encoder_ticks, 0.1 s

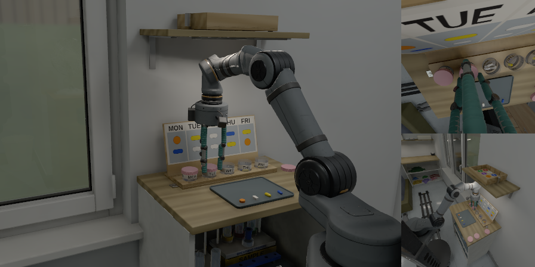R joints 62 -24 33 71 -26 90 -52, 465 -399 850, 1 -1 -100, -22 -98 0, 49. Torso joints 566. Base. Camera 183 742 1253, 26 -93 -25, -96 -27 2
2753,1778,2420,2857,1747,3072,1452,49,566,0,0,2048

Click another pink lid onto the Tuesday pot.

2755,1776,2433,2867,1755,3053,1460,40,565,0,0,2048
